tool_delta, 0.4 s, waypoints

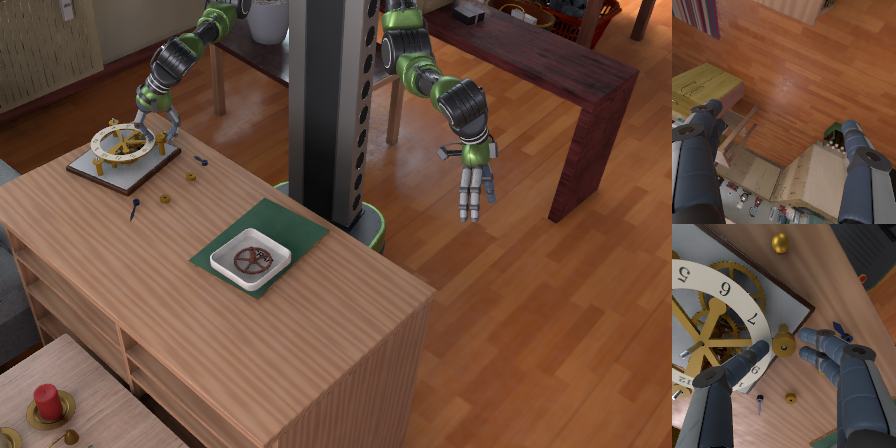R -417 1190 1657, 1 100 1, 98 -1 20, 32, tips 0 -25 146, 12 24 147, -12 24 146. L 349 1016 1205, 15 88 -45, 49 33 81, 126, tips 0 75 145, 12 -74 147, -12 -74 147. Base. Camera 2073, 3 67 74, 100 -4 0

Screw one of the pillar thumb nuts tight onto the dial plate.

R498499500501500414485t500508500i500492500m500493500 L500499500500500500500 B500500500
